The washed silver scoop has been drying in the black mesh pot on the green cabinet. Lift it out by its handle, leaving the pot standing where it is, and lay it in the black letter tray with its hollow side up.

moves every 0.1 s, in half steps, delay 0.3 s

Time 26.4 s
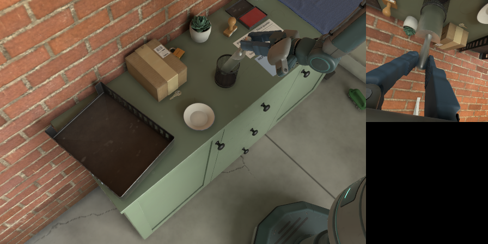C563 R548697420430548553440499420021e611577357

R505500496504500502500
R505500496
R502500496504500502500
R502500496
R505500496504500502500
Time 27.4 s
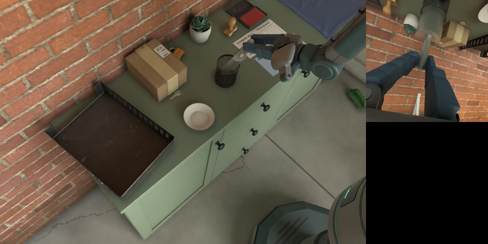C563 R549698419428543554440499420021e611579359

R500500497
R502500496503500500500
R505500496
R505500496503500503500
R505502496
R505502496504500502500
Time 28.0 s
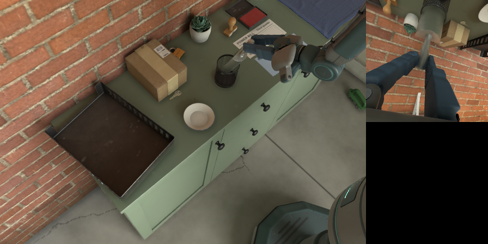C563 R550698419427542555440499420021e611580360

R505500496504500502500
hold
R503502497504500502500
R503502497
R505502496504500502500
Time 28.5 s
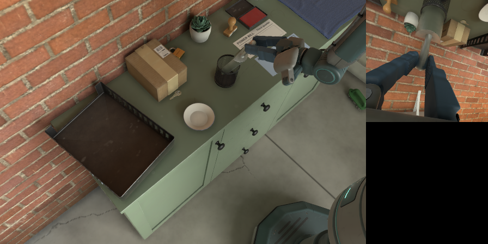C563 R551698418426539555440499420021e611581361

R503500495504500502500
R503502495
R503502497504500502500
R503502497
R505500496503500503500
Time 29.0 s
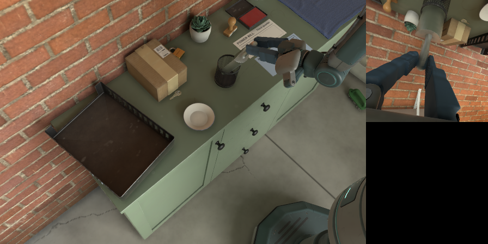C563 R552698417425536556440499420021e611582362

R505502496
R503502495504500502500
R502502496
R503502497504500502500
R503502497
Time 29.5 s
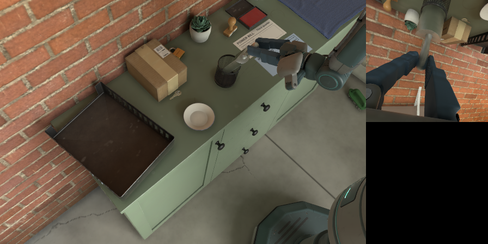C563 R553698417424533556440499420021e611584364

R505502496503502503500
hold
R505502496504500502500
R505502496504500502500
R505502496
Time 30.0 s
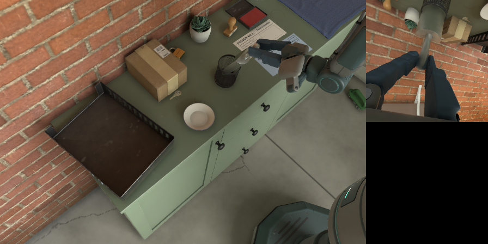C563 R553699416424531557440499420021e611585365

R503502497504500502500
R503502497
R505502496503500503500
hold
R503500495503500500500
